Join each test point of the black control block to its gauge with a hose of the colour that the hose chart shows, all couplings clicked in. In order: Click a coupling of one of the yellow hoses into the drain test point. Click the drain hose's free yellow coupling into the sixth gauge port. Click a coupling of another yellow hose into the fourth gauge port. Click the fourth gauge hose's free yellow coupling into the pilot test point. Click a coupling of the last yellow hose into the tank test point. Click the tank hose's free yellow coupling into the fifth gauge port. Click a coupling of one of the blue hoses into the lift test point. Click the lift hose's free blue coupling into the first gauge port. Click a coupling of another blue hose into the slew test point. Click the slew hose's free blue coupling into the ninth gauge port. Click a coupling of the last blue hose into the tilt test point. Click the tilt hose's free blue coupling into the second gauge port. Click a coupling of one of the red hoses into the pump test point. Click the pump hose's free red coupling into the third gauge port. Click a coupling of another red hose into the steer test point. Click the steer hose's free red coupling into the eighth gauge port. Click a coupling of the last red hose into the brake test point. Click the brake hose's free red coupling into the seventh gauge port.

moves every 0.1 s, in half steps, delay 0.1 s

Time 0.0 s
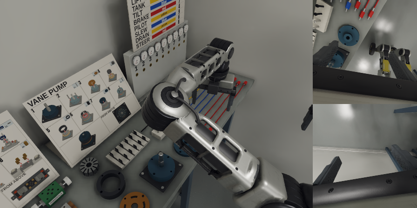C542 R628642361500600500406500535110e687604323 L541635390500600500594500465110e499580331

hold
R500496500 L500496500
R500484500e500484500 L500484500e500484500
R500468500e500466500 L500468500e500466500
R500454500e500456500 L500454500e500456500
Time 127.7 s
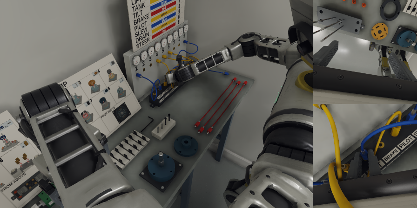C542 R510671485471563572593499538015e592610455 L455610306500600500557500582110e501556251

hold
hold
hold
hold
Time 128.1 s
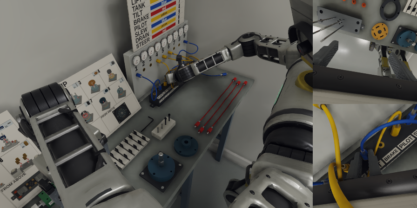C542 R510671485471563572593499538015e592610455 L455610306500600500557500582110e501556251

hold
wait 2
R500496497501500501510
R503494492500500500507
R513482476
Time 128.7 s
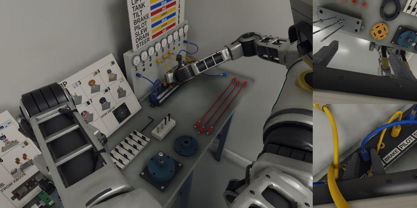C542 R509670484471563572593500538025e592610455 L455610306500600500557500582110e501556251

R518466459499500499500
R524442442494500497500
R528422432490500496500
R529410428489500494500 L500500500
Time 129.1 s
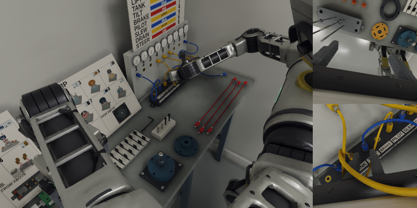C542 R514660474472566570592499538022e595606457 L455611306500600500557500582110e501556251

R528408429484500493500e506456508
R529404436480502492500e506448508
R535404448477506492500
R556426474475520494500
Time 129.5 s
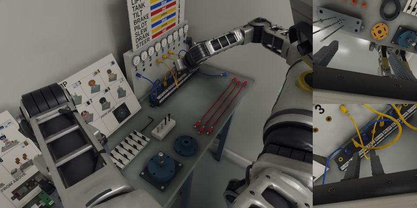C542 R520640460475575561593500537022e598597459 L455611306500600500557500582110e501556251

R578454501473536499500
R589486526477546500500
R591510542484552501500
R591522548489554503500
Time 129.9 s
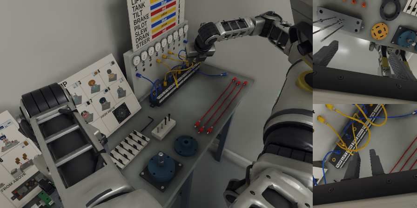C542 R537632462491585552599504511022e606592461 L455611306500600500557500582110e501556251

R589522549492552503500
R589522549496552501500
R586522549496552499500
R585524548496552499500
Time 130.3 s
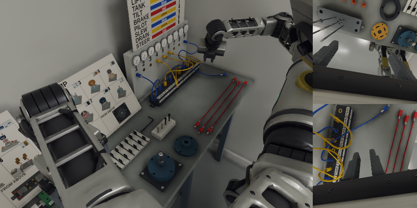C542 R557637472509587548596506471022e620594461 L455611306500600500557500582110e501556251

R584522546497552497500
R585522545500550494500
R584520546500550492500
R582522545500550492500
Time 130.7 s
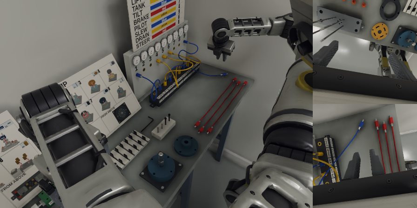C542 R575642482529588539578502437022e630594459 L455611306500600500557500582110e501556251

R582522545501550490500
R582528545504548487500
R579536545506548486500
R577554542507544484500e496506501
